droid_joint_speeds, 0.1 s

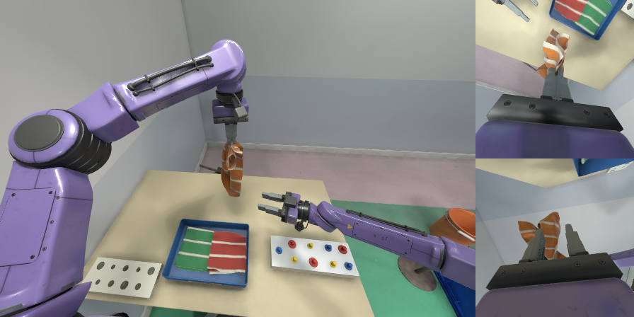R joints 69 70 81 122 13 -19 -121, 449 -75 1012, 33 92 -20, -94 33 -1, 42. L joints 120 16 81 69 -19 -124 108, 534 46 1230, -1 -1 -100, -18 98 0, 3. Torso joints 815. Base. Head 3 44. Camera 132 4 1535, 72 4 -70, 5 -100 0

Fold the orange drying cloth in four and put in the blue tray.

[-0.33, -0.36, 0.29, -0.41, 0.19, -0.46, -0.36, 0.62, 0.00, 0.01, 0.00, 0.01, 0.00, 0.00, 0.01, 0.99, 0.000, 0.000, 0.000, 0.00, 0.00, 0.00]
